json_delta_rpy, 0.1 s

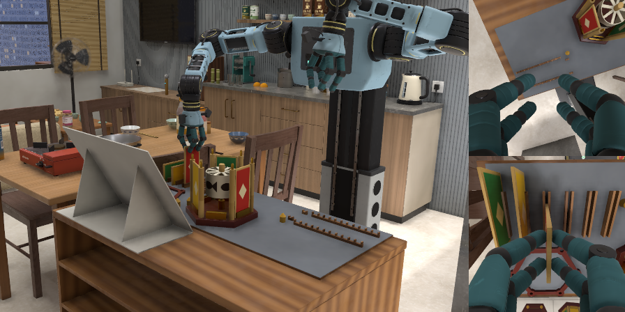R 375 -363 148, 0 0 -100, 1 100 0, 2, tips 18 -7 132, 19 12 131, -19 11 131, -19 -8 131. L 409 186 423, 16 -6 -98, -35 -94 0, 24, tips 19 20 131, 19 -20 131, -19 -20 131, -19 20 131. Base. Camera 1582 962 590, -71 -66 -25, -68 73 2

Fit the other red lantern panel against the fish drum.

{"right": {"position": {"x": 2.2, "y": 1.4, "z": 8.4}, "rotation": {"roll": 0.0, "pitch": 0.0, "yaw": 0.3}, "grip": 0.00, "thumb": {"thumb_x": -0.4, "thumb_y": 7.2, "thumb_z": -3.6}, "index": {"index_x": 0.0, "index_y": -11.5, "index_z": -5.2}, "middle": {"middle_x": 0.0, "middle_y": -11.0, "middle_z": -5.2}, "ring": {"ring_x": 0.0, "ring_y": 7.8, "ring_z": -5.3}}}
